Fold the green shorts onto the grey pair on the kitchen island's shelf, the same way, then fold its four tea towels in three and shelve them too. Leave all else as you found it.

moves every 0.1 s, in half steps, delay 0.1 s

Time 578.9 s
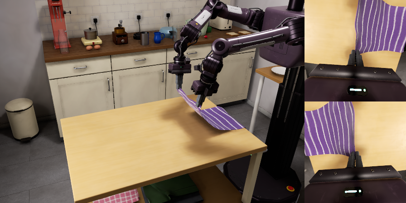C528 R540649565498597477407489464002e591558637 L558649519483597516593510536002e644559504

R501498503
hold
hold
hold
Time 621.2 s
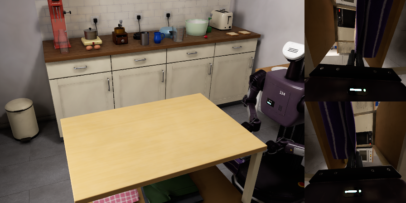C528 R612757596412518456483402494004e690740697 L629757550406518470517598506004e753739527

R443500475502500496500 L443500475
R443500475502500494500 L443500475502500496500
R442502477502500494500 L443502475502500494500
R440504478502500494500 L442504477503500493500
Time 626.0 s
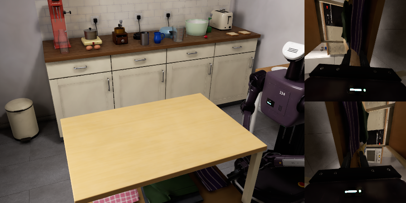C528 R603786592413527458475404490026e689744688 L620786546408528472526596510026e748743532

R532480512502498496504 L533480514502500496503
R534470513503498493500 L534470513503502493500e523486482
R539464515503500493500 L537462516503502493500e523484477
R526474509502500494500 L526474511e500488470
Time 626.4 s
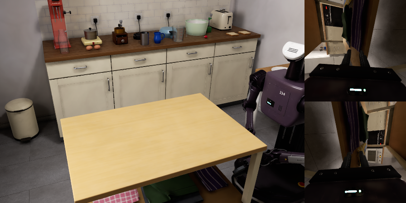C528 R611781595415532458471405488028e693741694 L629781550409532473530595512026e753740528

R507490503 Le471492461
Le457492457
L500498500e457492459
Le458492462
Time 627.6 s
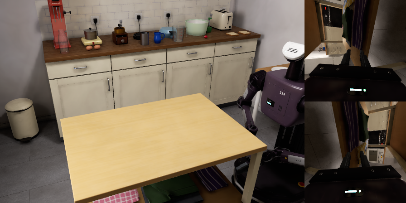C528 R613779596416533458469406488030e677739697 L631779551409533473530594512029e737736513

Re438490497
Re440490493
R502498501e445490491 L502498501501500498500
R511480505502500496500e462488501 L512480503502500494500
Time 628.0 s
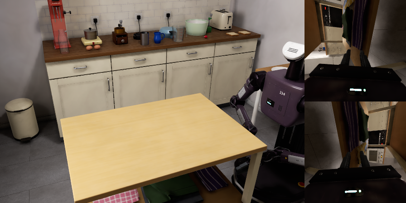C528 R613779596416533458469406488030e664737696 L631779551409533473531594512029e737736513

R524456510504500491500e487486514 L525456509502500490500
R528444510506500487500e500490515 L528442512503500488500
R523440508506500487500 L524440510505500489500
R519438506503500488500 L520440509506500487500
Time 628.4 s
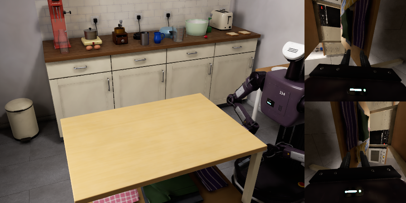C528 R618769598418541459462409485030e663735699 L636769552412540474538591514029e740733510

R520440509503500488500 L520440509506500487500
R518450508504500491500 L517448505504500491500
R514462504503500493500e496508483 L512462503502500494500
R506478502e489504484 L506480502502500496500
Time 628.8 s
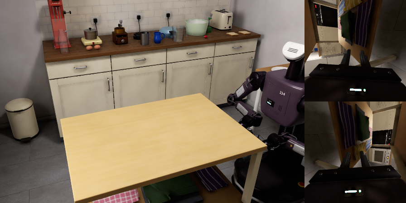C528 R622757599422548460455413482030e663736698 L639757554416548476545587518029e741734511

Re494502493
R502498501 L501496503
hold
hold
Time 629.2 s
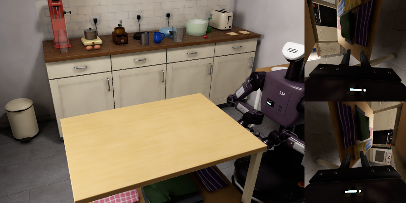C528 R622755599423549460454413482030e663736697 L640755554416550477546587518029e740734512

hold
hold
hold
hold
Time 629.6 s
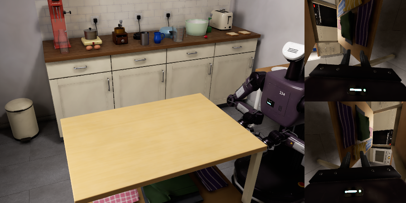C528 R622756599423549460454413482030e663736697 L640756554416550477546587518029e740734512

hold
hold
hold
hold
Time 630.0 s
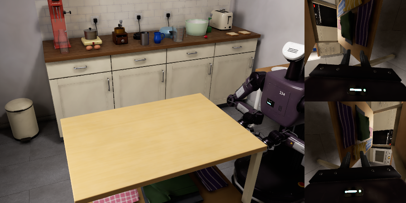C528 R622756599423549460454413482030e663736697 L640756554416550477546587518029e740734512

done
